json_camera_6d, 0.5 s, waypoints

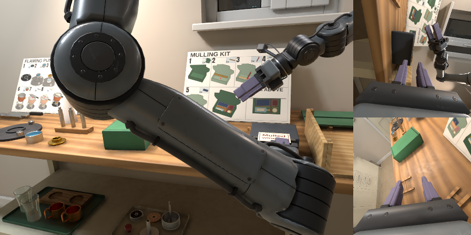R 197 -70 793, -76 58 30, 43 10 90, 50. L 234 72 585, 35 -27 90, 1 -96 -29, 26. Base. Camera 336, -6 -95 -30
{"right": {"position": [0.197, -0.070, 0.793], "rotation": [-0.488, -0.810, 0.327, 0.428, 0.104, 0.898], "gripper": 0.050}, "left": {"position": [0.234, 0.072, 0.585], "rotation": [-0.936, -0.108, 0.335, 0.006, -0.956, -0.292], "gripper": 0.026}, "base": [0.000, 0.000, 0.000]}

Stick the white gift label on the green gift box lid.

{"right": {"position": [0.197, -0.070, 0.794], "rotation": [-0.486, -0.810, 0.327, 0.427, 0.106, 0.898], "gripper": 0.050}, "left": {"position": [0.250, 0.076, 0.579], "rotation": [-0.943, -0.047, 0.328, -0.055, -0.953, -0.296], "gripper": 0.026}, "base": [0.000, 0.000, 0.000]}
